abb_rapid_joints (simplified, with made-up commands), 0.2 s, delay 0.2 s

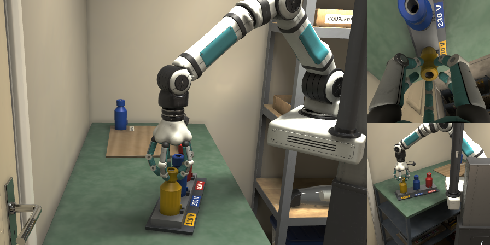R joints -66 37 89 0 54 -73, 305 545 151, 0 0 -100, -75 66 0, 47, tips 0 -31 146, 30 -10 146, 19 26 147, -19 26 146, -30 -10 146. Torso joints 728. Base. Camera -265 1391 581, 51 -81 -27, -84 -55 4
MoveAbsJ [-65.7,37.4,88.7,0.1,53.9,-73.1], v10, fine, tool0;
g_MoveTo 47.5;
Set_thumb [0.0,-31.4,146.2];
Set_index [29.8,-10.0,146.2];
Set_middle [18.6,25.8,146.5];
Set_ring [-18.5,26.1,146.4];
Set_little [-30.3,-10.1,146.3];
Set_torso [728.1];
Set_base [0.0,0.0,0.0];

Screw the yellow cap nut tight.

MoveAbsJ [-65.7,37.4,88.8,0.3,53.6,-123.8], v10, fine, tool0;
Set_thumb [0.0,-31.5,146.5];
Set_index [29.9,-10.1,146.1];
Set_middle [18.3,25.6,146.4];
Set_ring [-19.2,26.3,146.3];
Set_little [-29.8,-9.9,146.5];
